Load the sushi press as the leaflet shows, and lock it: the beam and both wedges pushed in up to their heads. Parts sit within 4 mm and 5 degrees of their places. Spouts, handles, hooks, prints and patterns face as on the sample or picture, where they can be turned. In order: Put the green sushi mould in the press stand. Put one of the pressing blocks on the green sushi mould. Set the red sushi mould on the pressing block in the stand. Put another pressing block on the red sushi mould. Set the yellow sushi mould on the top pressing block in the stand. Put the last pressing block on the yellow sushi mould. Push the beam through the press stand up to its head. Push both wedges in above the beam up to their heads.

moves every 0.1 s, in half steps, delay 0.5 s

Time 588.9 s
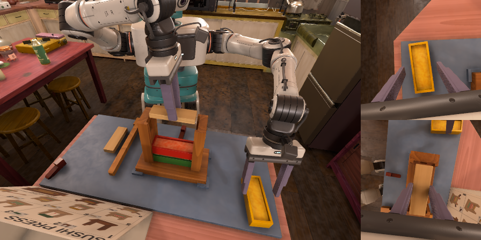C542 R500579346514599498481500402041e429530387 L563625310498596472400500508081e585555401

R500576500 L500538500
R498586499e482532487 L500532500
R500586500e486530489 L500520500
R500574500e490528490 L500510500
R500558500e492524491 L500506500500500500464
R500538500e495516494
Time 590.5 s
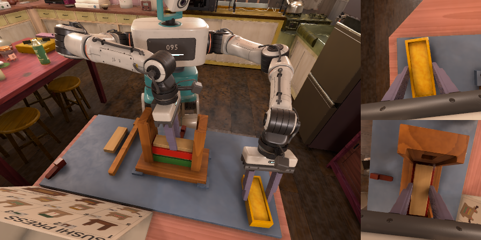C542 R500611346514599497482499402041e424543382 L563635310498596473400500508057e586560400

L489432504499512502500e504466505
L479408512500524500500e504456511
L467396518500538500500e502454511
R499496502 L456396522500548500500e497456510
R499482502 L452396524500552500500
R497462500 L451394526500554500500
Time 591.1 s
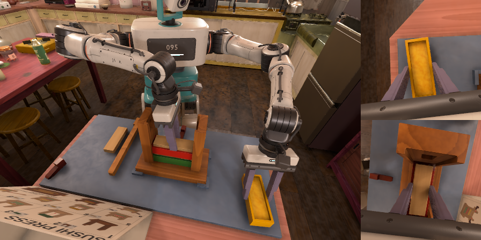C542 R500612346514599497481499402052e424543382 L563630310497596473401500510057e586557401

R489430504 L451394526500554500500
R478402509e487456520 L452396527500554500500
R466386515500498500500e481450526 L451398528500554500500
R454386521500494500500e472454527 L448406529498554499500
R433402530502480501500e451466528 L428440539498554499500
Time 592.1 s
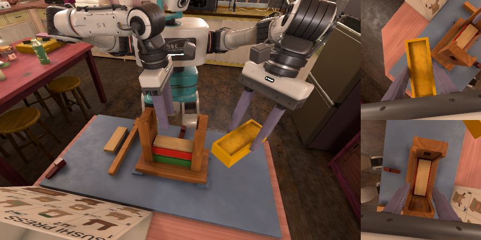C542 R491582349514599497485499401058e416530389 L538576323477596485448500585057e572537401

R418574536502430501500e428556519 L420498547500542500500
R430596530502432501500e440560517 L437498538502534501500
R440610527502434501500e448564516 L459506524502522501500
R446614525502434501500e455562516 L478510513499510502500
R450612523502436501500e461556518 L492508504499504502500
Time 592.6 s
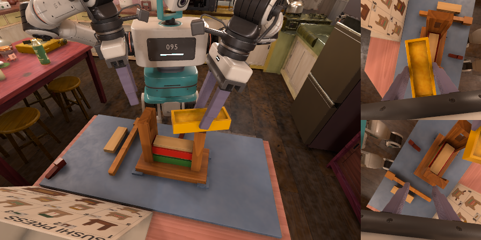C542 R466576360514599503530499405058e395533395 L514575337473596498491500600057e567536400

R452608521502438501500e468548519 L500504500
R457594518500448500500
R468574513500460500500
R482552507499476502500 L500498500
R493534502
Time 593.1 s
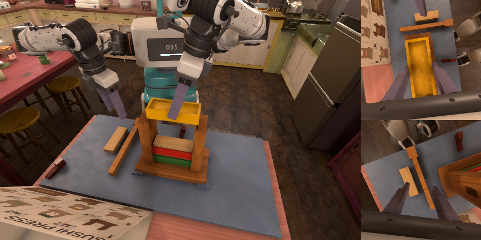C542 R445604369508599511584499446058e377553401 L498576346473596505518500598057e560537399

R499520502500498500500
R499510502
hold
hold
hold
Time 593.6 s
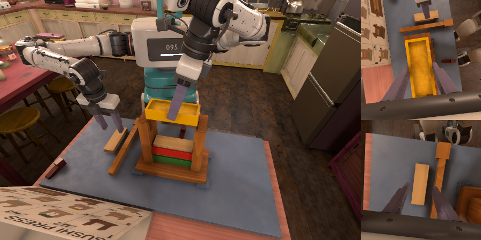C542 R437624373503599514598500480058e372560404 L498577346473596505519500598057e560537399

R501510498 L502506501
R501524498 L502514501
R500536500 L502518501
R500538500 L499520502
R500530500 L499534502e516510499
R500520500 L500552500e520516497
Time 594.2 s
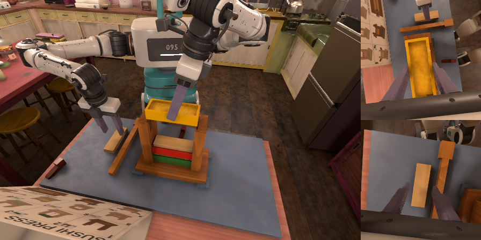C542 R437627373503599514598500481058e372561404 L498577346473596505519500598057e561537399

R500512500 L503568500
R500506500500500500472 L500574500
L500568500
L502554501
L502536501
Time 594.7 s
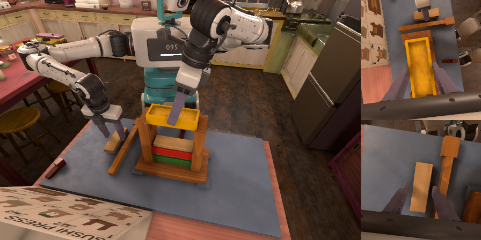C542 R437635372503599514598500481058e372564404 L498583346473596505519500598057e563539398

L500522500
L500512500
L500506500
hold
hold
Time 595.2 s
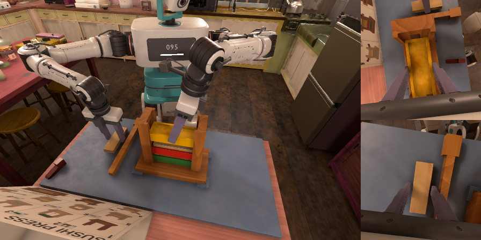C542 R437637372503599514598500481042e372565404 L499602346473596505519500598057e568548396

hold
hold
hold
L499498502
Le500492503
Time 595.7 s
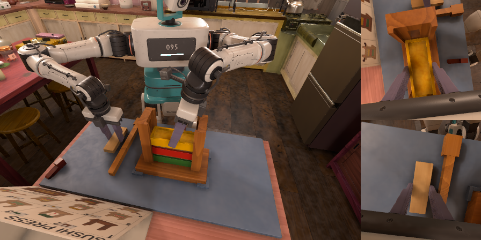C542 R437637372503599514598500481041e372565404 L499605346473596505519500598057e569550396

hold
hold
L500500500500500500516
hold
hold
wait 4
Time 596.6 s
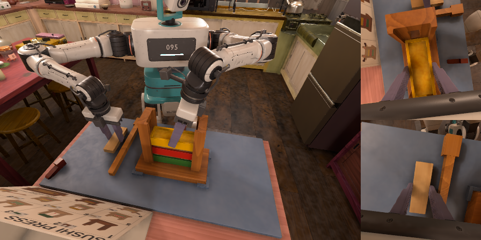C542 R437637372503599514598500481041e372565404 L499605346473596505519500598057e569549396

hold
L502498501
L502486501
L499470504500496500488
L498452516500482497500
R500496500 L500444533499466494500
R502482501 L500454550499450492500e528450526
R503462500500502500500 L499472562502442491500e526446529
R511432496500514500500 L500492567504438491500e520452530
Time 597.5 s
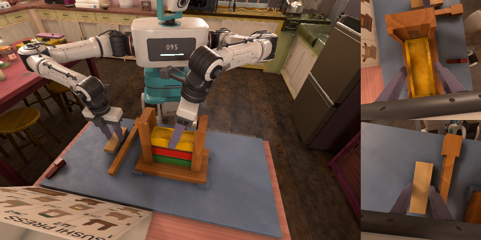C542 R437637372503599514598500481041e372565404 L499604346473596505519500598073e569549396

R523402490500528500500e514458491 L500506570504438491500e512458527
R536386485500540500500e523448482 L503518570506438492500e506466522
R543380482500550500500e531446478 L502526567508438493500e497468518
R547380480500556500500e536446479 L501536566508436493500
R546380479500556500500e542440481 L499542564508436493500
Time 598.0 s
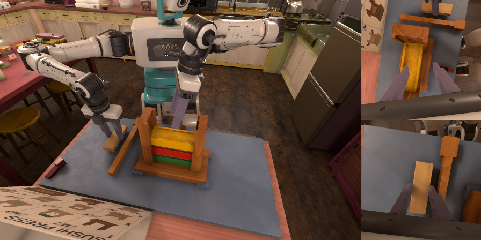C542 R437633372503599514598500480041e372563404 L498593356478597495484501599061e574537402

R547380480500556500500 L499544564509438494500
R548382479500556500500 L499544564511438496500
R555394476500556500500 L499542564511438496500
R563414472500556500500 L499542562510440497500
R586458462500556500500e577454480 L499538554508448499500e484486505
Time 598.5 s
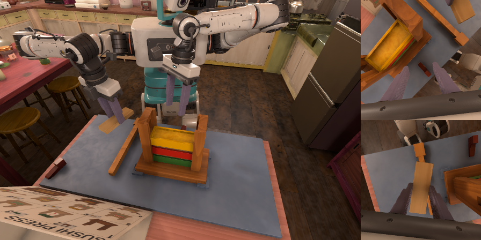C542 R447603368508599511583500444041e379550400 L499598375490599490432501573061e575527408

R608500453500556500500e588466473 L499530544507458500500e485486506
R618520449497556500500e597480470 L498518529504470501500
R616522449497554500500e599490475 L500510517504482501500
R599520455498548499500e590494483 L500506510503492500500
R580518463498538499500 L499504504502496501500
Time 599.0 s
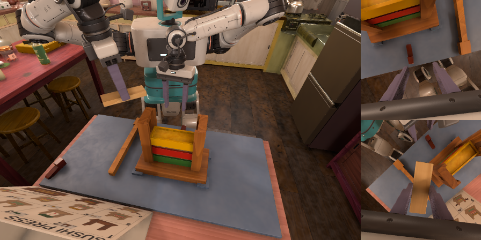C542 R463572361513599506539500408041e398532394 L498611394500600496402500519061e569522410

R554516475497526498500
R531516486498516499500
R512514491
R502510497
hold
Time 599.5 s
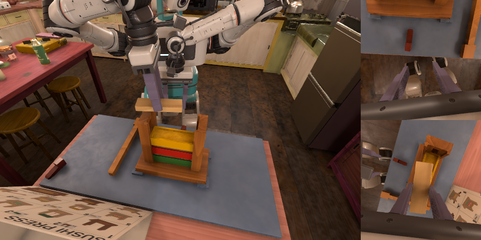C542 R493576349513599500491501400041e424529388 L498615400500600500400500499061e567520410

hold
hold
R500514500498500499500
R499530502
R499552502
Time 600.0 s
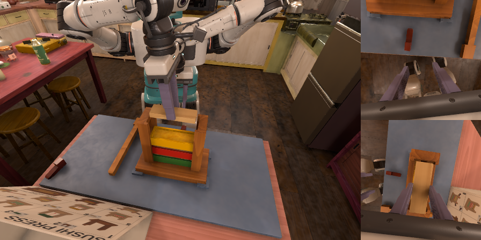C542 R499579346513599498481500402041e428530387 L498615400500600500400500498061e568520410

R500568500501498498500e483524490
R500568500
R500556500
R500538500
R500524500
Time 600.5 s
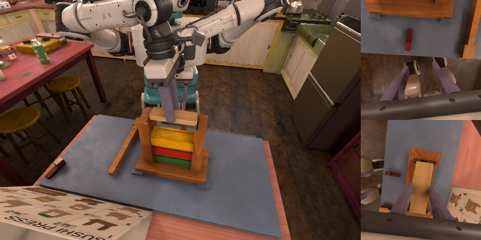C542 R498583346514599497481499402041e425532386 L498615400500600500400500498061e568520410

R500516500
R500512500
R500508500
R500506500
L499500502
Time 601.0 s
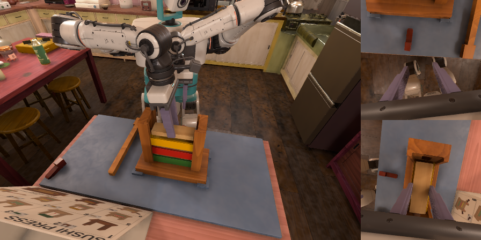C542 R498598346515599497482500402041e423538384 L498615400500600500400500498061e568521410

hold
hold
hold
R500500500500500500517
hold
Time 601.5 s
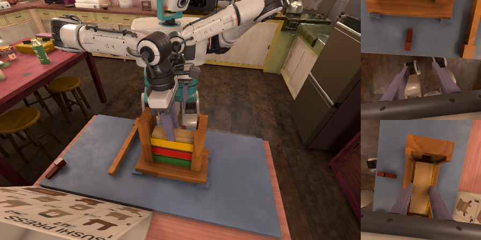C542 R498601346515599497482500402041e422539383 L498615400500600500400500498061e568521410

hold
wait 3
R500492500
R500478500
R490454500500500500484
R473428500500496500500e488468516
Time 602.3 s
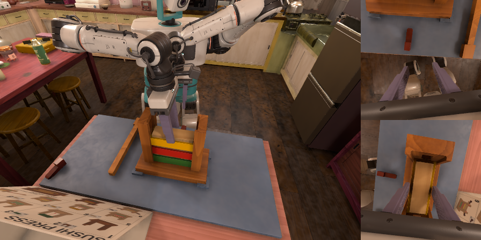C542 R498601346514599497482500402058e422539383 L498615400500600500400500498061e567520410

R451410498500492500500e476462522
R435404496500490500500e469466522 L500500500
R418422496500488500500e454478521
R401452496500488503500e439492522
R394494495500488503500e427510518
R401538496502488501500e421528516
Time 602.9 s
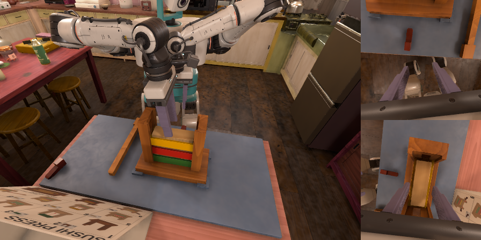C542 R496591346515599497483500401058e421535385 L498615400500600500400500498061e567520410

R416564495502488501500
R435564496502492501500
R456548499499494502500
R473532500499496502500
R487518498
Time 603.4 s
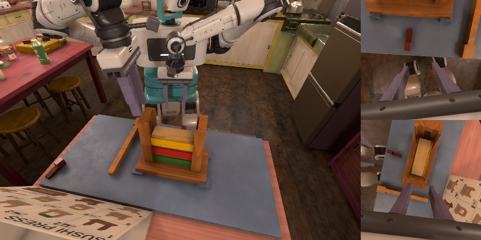C542 R473575345515599498494499400042e407531391 L498615400500600500400500498061e568520410

R494508498
R497502500
hold
hold
hold
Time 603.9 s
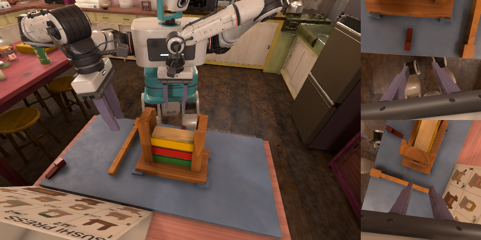C542 R456590344514599500502499400042e392540394 L498615400500600500400500498061e568521410

B500500495
B500500481
B500500463
R497500500 B500500449
R497500501 L497500501 B500500444
R497500501 B500500449
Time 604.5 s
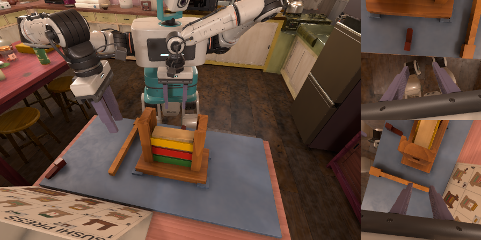C542 R455590344514599500501500400042e392540394 L498615400500600500400500498061e567521410

R500500500 B500500463
B500500482
L503500499
R503500499
R503500499
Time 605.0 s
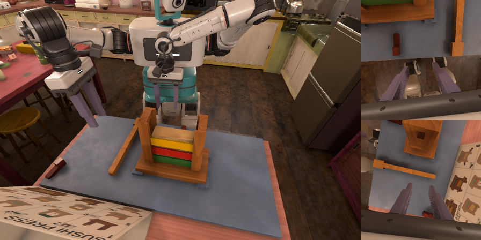C542 R435590351514599497485499401042e379540413 L486615400500600500401500514061e555521397

hold
hold
L484506497
L463514494
L432526490
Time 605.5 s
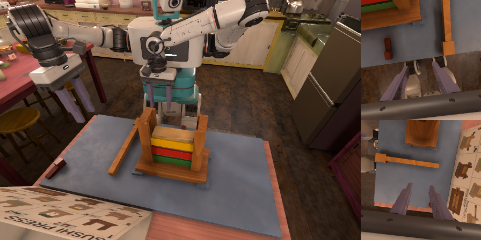C542 R429590354514599497481499402042e377540416 L482615400500600500402500519061e552521395

L408534488
L405538487e403532495
L416536487e416530501
L444532492
L475528497
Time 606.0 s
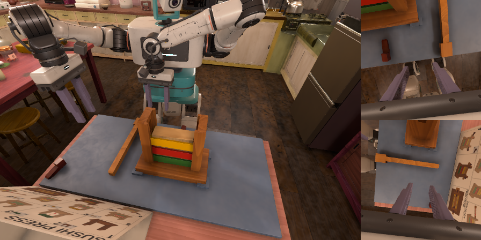C542 R429590354513599497481499402042e377540416 L479617399500600500402500519061e548522394

L493520497
L498510499
hold
L500500500
hold
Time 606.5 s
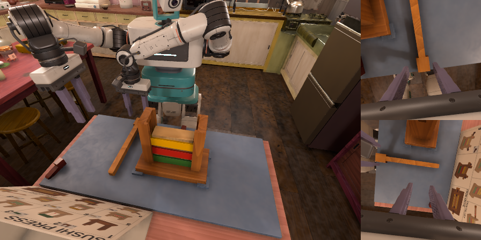C542 R429590354513599497481499402042e377540416 L457627396500600500402500519061e525531392

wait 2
L500512500
L500524500
L502536501
L500538500
L499532502
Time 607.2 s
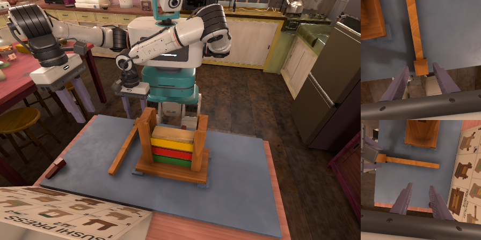C542 R429590354513599497481499402042e377540416 L456629396500600500402500519061e525531392

L500520500
L500512500
L500506500500500500464
hold
hold
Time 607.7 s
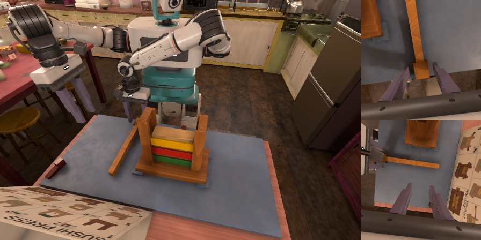C542 R429590354513599497481500402042e377540416 L456636396500600500402500519061e523535391

hold
hold
hold
hold
hold
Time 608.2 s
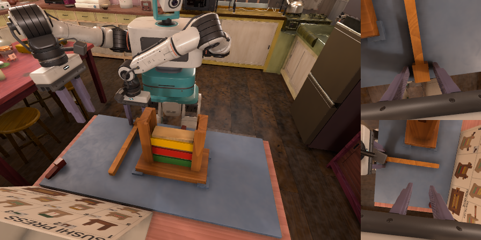C542 R429590354513599497481499402042e377540416 L456639396500600500402500519058e523536390

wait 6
L500498500
L500484500
L503464499e509476509
L509432495500506500500
L519406491498512499500
L532390484498518499500
L538384480500524500500e561458511
L541384479500526500500e559462514
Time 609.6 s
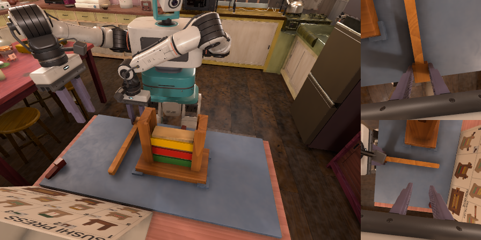C542 R429590354513599497481500402042e377540416 L456636396500600501402500519037e523536390

L541384479500524500500e554466516
L543384478499524497500e550472516
R503500499 L547386475499526497500e545476517
R513500500 L560398470500528500500e553482514
R529500498 L574412464500528500500
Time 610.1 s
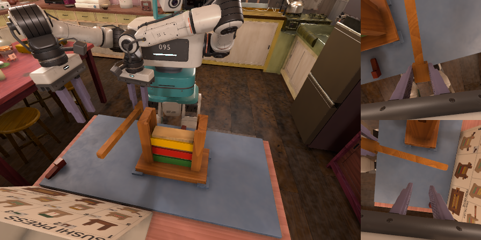C542 R429590354513599497481500402042e377540416 L463609392499600500406499534037e535525393

R559502496 L592440454498528499500
R584504495 L604468447498528499500
R602504494e560486462 L611488446500526500500e586524505
R609502493e569482461 L613498447501526498500e584526508
R599500495e566486467 L613500447498526499500e577530509
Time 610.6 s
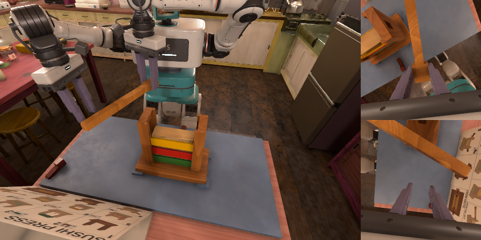C542 R431590354514599497480499402042e378540415 L478580386499600500417499556037e550518397

R584504495e559494472 L612500444498524499500e574532512
R564508495e545500479 L612500444498524499500e566532515
R546510495e534502485 L613500447498526499500e558520522
R530508496 L613500447498526499500e549512527
R519506498 L612498444498524499500e540506527
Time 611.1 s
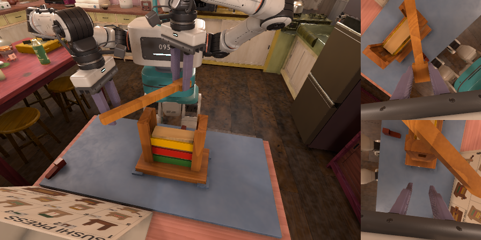C542 R456591353513599497481500402042e391537406 L506573372499600501435499576037e572523398

R512504497 L612498444498524499500e531506523
L612500444496526498500e526512514
R503500499 L612500444496526498500e519516507
L611500446498526499500e512514499
L612498444498526499500e502512492
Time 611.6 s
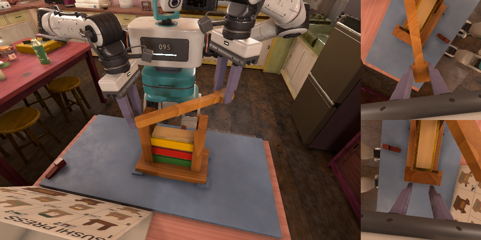C542 R470593352513599497481500402042e403536401 L537573357499600501454499589037e590530403

L612500444498526499500e491508487
L610506443498526499500e480508477
R500500500 L605516445496528498500e472508470
L576550454497532497500
L542582467497534497500
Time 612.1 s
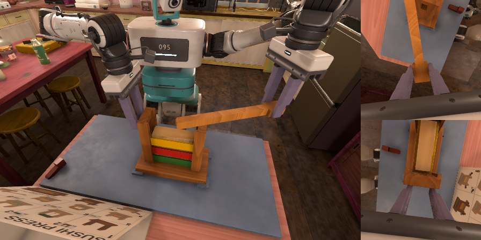C542 R471593351513599497481500402042e405536400 L571573341499600501479499598037e596535405

L508590482498528499500
L486576496497520501500
L479550502499514502500
L486530502499508502500
L493516501
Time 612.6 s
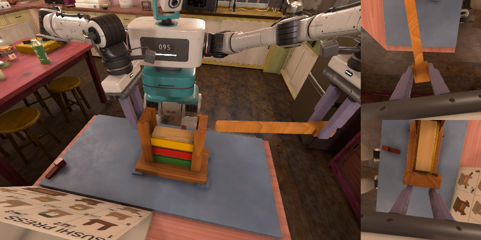C542 R471593351513599497481500402042e404537400 L595584329500600501507499600037e593540399

L497508501
hold
hold
hold
L491496500502502501500
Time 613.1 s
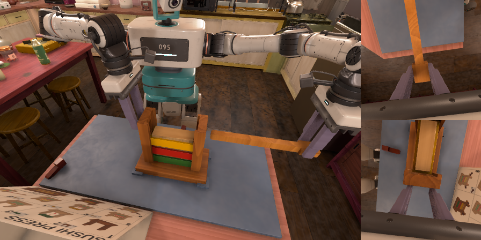C542 R471593351513599497481500402042e405537400 L592597328500600499519500598037e599546402

R502500501 L484496501
R503500499 L479496503
R504500500 L476498504499500502500e502492505
L466498506
L453500511
L425500514
